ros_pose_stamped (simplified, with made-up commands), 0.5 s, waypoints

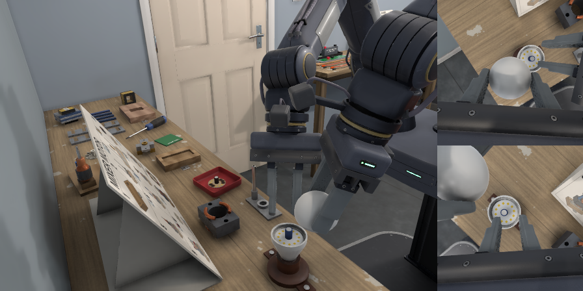R 578 123 126, 23 33 -92, 82 -58 0, 25. L 573 200 171, 31 -17 -94, -50 -87 -1, 58. Camera 821 484 449, -32 -84 -43, -92 39 -7
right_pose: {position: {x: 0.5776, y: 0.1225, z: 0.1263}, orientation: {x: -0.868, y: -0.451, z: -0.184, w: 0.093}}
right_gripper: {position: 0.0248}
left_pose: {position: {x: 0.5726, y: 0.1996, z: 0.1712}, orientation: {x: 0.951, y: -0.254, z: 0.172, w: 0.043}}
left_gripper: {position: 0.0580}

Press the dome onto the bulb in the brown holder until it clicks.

right_pose: {position: {x: 0.5714, y: 0.0273, z: 0.1383}, orientation: {x: -0.891, y: -0.414, z: -0.170, w: 0.077}}
right_gripper: {position: 0.0795}
left_pose: {position: {x: 0.5787, y: 0.1453, z: 0.1137}, orientation: {x: 0.947, y: -0.262, z: 0.178, w: 0.046}}
left_gripper: {position: 0.0520}
